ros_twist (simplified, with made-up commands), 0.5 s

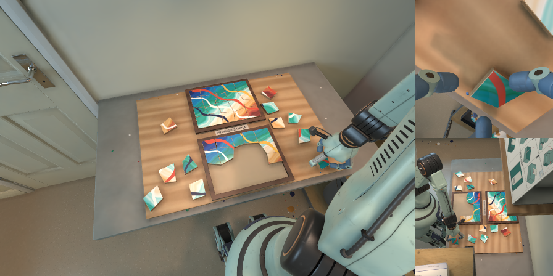R 201 -259 50, 1 0 -100, 20 -98 0, 56, tips 0 -36 137, 31 18 137, -31 18 137. Base. Camera 36 194 685, 47 -11 -87, -23 -97 0

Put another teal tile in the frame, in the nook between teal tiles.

twist: {linear: {x: -0.003, y: -0.009, z: -0.012}, angular: {x: 0.01, y: 0.00, z: -0.03}}
gripper: {position: 0.056}
thumb: {thumb_x: 0.000, thumb_y: 0.000, thumb_z: 0.000}
index: {index_x: 0.000, index_y: 0.000, index_z: 0.000}
middle: {middle_x: 0.000, middle_y: 0.000, middle_z: 0.000}
cmd_vel: {linear: {x: 0.000, y: 0.000}, angular: {z: 0.000}}
